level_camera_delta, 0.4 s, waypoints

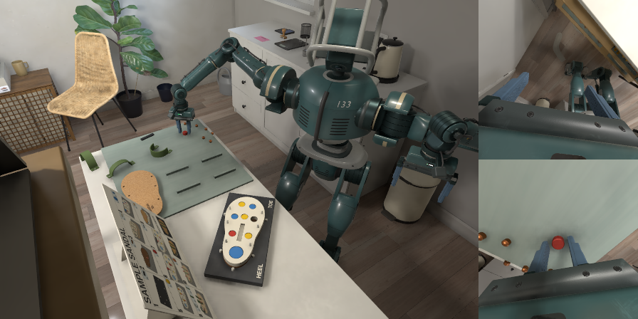R -286 845 1264, 0 100 0, -99 0 17, 36. L 489 624 619, 0 100 0, -83 0 55, 110. Base. Camera 876, -1 63 77, 100 2 0

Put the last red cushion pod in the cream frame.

R500500500500500500482 L500500500 B500500500
